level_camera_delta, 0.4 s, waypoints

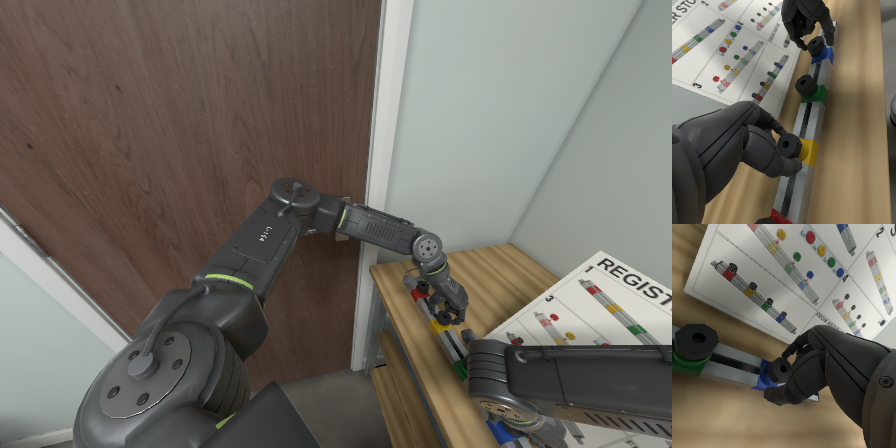R 304 498 123, 0 100 0, 99 0 -12, 30, tips 13 10 104, 13 69 105, 5 36 62, -8 34 55, -18 33 50. L 262 498 320, 0 100 0, -84 0 55, 21, tips 13 -16 105, 13 -63 106, 5 -36 62, -8 -33 55, -18 -33 50. Base. Camera 551, 0 57 82, 100 0 0

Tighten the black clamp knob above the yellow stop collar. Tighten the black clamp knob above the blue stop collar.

R501501500500500500501t500500500i500500500m500501499r500500500l500499499 L501500500499497499479t501479495i503522494m500500498r500499498l500500499 B500500500
